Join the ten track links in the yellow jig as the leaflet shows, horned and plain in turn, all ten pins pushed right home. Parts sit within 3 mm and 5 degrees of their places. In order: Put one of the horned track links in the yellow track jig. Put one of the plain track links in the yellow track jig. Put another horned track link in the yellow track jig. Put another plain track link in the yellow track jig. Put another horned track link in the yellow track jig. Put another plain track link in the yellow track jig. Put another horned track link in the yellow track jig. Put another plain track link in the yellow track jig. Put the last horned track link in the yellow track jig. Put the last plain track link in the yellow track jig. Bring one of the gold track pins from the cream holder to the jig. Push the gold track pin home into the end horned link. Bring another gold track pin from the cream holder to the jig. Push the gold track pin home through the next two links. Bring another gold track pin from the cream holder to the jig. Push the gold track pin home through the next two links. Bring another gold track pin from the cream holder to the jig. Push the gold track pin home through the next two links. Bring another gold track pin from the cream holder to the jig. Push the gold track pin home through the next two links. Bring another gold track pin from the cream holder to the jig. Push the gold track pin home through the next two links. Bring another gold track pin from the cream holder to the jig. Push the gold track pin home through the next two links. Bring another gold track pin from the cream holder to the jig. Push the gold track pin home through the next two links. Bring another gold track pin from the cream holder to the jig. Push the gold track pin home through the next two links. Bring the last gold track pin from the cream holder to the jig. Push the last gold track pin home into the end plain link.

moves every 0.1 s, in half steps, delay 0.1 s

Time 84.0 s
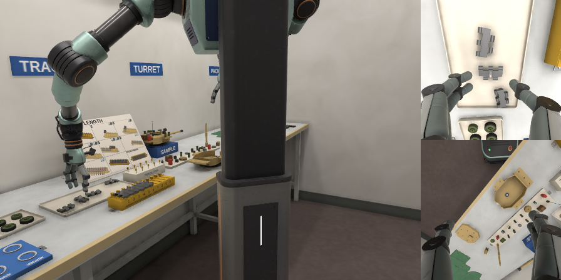C512 R520528641500600499403500477126t500425646i512574647m488574647e546491569 L375598513500600500582500443065t500541646i512460647m488460647e408490459

hold
hold
hold
hold
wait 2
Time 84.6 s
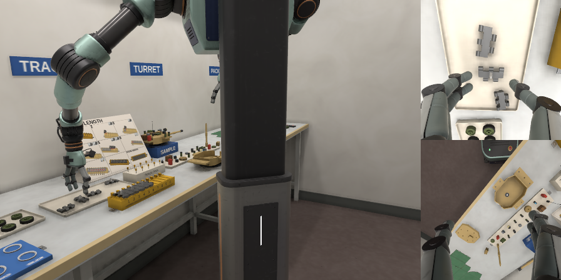C512 R520528641500600499403500477126t500425646i512574647m488574647e546491569 L375598513500600500582500443065t500541646i512460647m488460647e409491460

hold
hold
hold
L504496498
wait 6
L501512498
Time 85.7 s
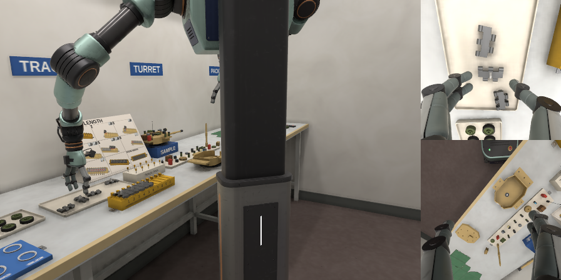C512 R520528641500600499403500477126t500425646i512574647m488574647e546491569 L375598513500600500582500443065t500541646i512460647m488460647e409491459

L501526498
L503532499
L503532499
L501528498
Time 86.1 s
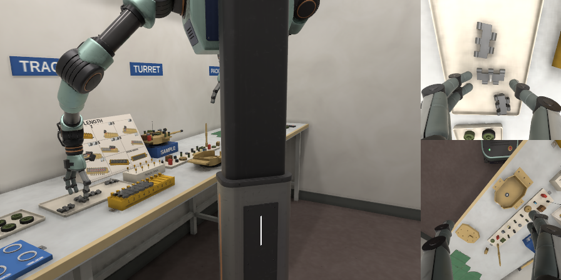C512 R520528641500600499403500477126t500425646i512574647m488574647e546491569 L375604513500600500582500443065t500541646i512460647m488460647e413496463

L501520498
L501508498
L504502498
hold
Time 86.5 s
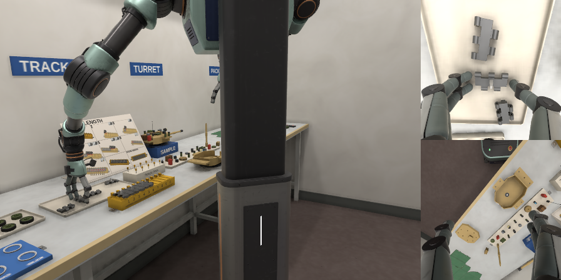C512 R520528641500600499403500477126t500425646i512574647m488574647e546491569 L375607513500600500582500443065t500541646i512460647m488460647e414498465

hold
hold
Lt500492500i500508500m500508500
Lt500488500i500512500m500512500
Lt500488500i500512500m500512500
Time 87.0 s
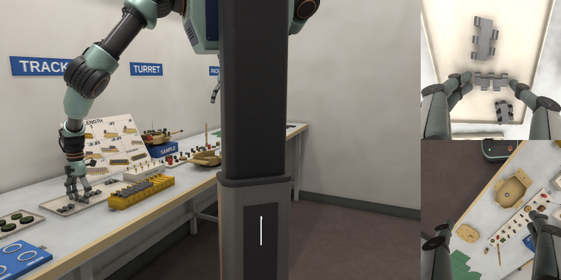C512 R520528641500600499403500477126t500425646i512574647m488574647e546491569 L375607513500600501582501443054t500536646i512464647m488465647e414498465

L502498497498498499500t500498500i500502500m500501500
Lt500495499i500505499m500500499
L501500498t500491497i500509498m500502499
Lt500490497m500504499
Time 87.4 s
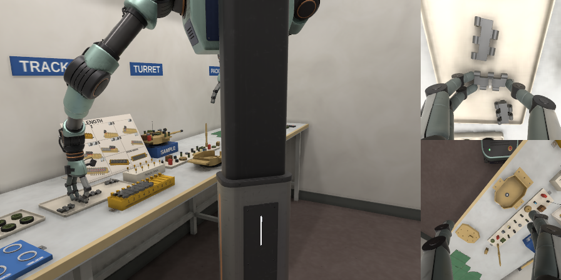C512 R520528641500600499403500477126t500425646i512574647m488574647e546491569 L375607513500600500583500444050t500534646i512464647m488468646e414498465

Lt500488497i500512498m500507499
Lt500489498m500506499
hold
L501486498i500511499m500503500
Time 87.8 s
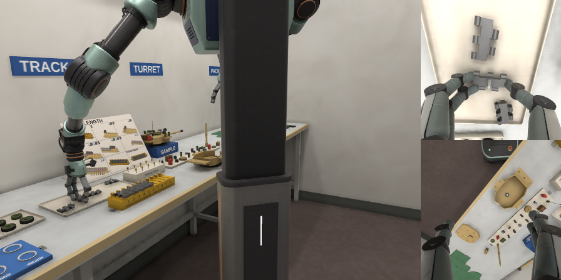C512 R520528641500600499403500477126t500425646i512574647m488574647e546491569 L375607513500600500583500444046t500532645i512464646m488473646e414498465

L501466498
L506440501500508500500i500514498
L516418505500522500500
L536422509501546498500
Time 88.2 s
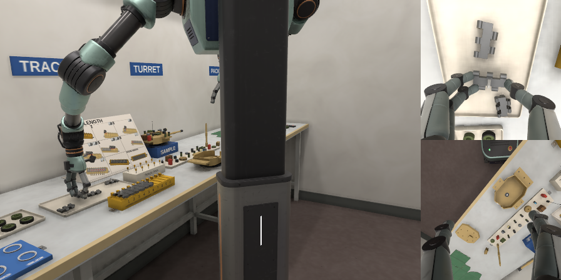C512 R520528641500600499403500477126t500425646i512574647m488574647e546491569 L376597514500600500579500438046t500531645i512464647m488472646e408490459

L558450520501574498500
L571478525501592498500
L575490527501598498500
L573496526501598498500
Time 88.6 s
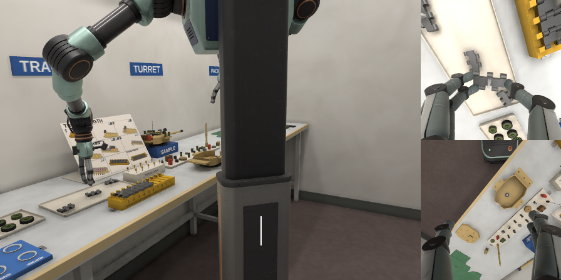C512 R520528641500600499403500477126t500425646i512574647m488574647e546491569 L389590518501600500530500404046t500532645i512464647m488472646e408487455

L575498527501600498500
L573498526501598498500
L573496526503598499500
L575496527503602499500
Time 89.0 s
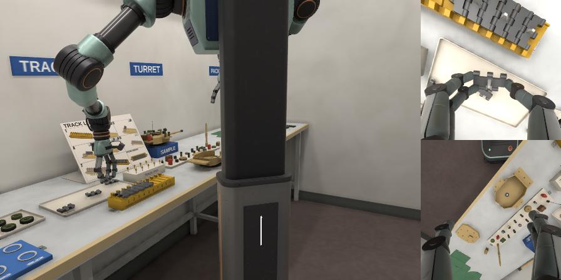C512 R520528641500600499403500477126t500425646i512574647m488574647e546491569 L404590524502600500460501408046t500532645i512464647m488472646e417495454

L575498527504602498500
L573498526504600498500
L573498526503598499500
L573498526504600500500
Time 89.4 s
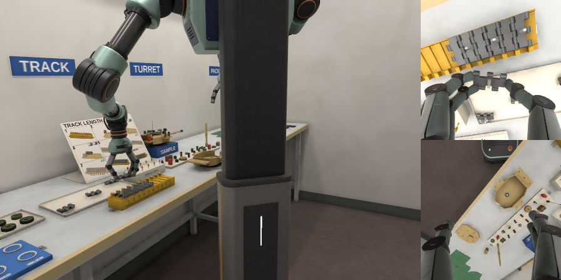C512 R520528641500600499403500477126t500425646i512574647m488574647e546491569 L417590529503600501413503451046t500532645i512464647m488472646e430504456

L573496526504598500500
L572500523504598500500
L569504524504594500500
L556512519503576499500
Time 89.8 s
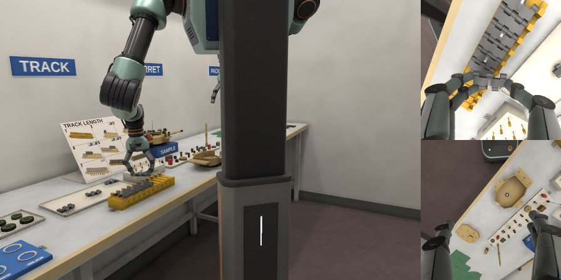C512 R520528641500600499403500477126t500425646i512574647m488574647e546491569 L434591535504600501404504527046t500532645i512464647m488472646e445511459

L532524512503544499500
L512526503501518498500
L503516499
L501502498500500500500
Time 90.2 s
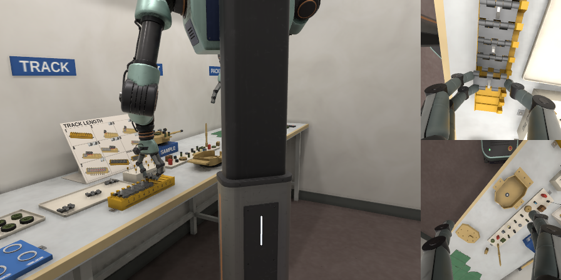C512 R520528641500600499403500477126t500425646i512574647m488574647e546491569 L438595537505600501411504546046t500532645i512464647m488472646e451514462

hold
hold
hold
hold
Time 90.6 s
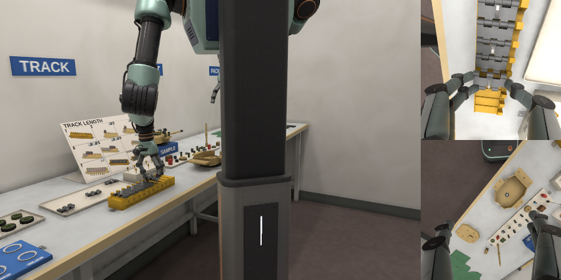C512 R520528641500600499403500477126t500425646i512574647m488574647e546491569 L438595537505600501411504546046t500532645i512464647m488472646e451514462

hold
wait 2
L499500497
hold
hold
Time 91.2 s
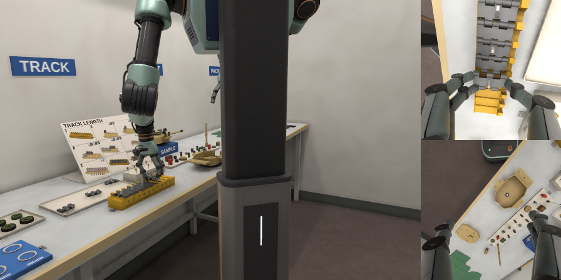C512 R520528641500600499403500477126t500425646i512574647m488574647e546491569 L438596537505600501411504546046t500532645i512464647m488472646e451514462

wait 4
L503498499498502503500
L504500500494502506500
L504502500
L502504501
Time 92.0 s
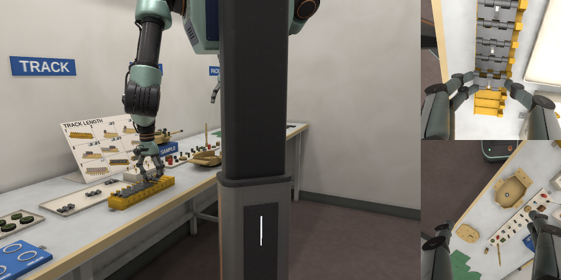C512 R520528641500600499403500477126t500425646i512574647m488574647e546491569 L438596537502600498412503547046t500532645i512464647m488472646e453515463

L498504499499500502500
L498504499
L502502497
L506500497
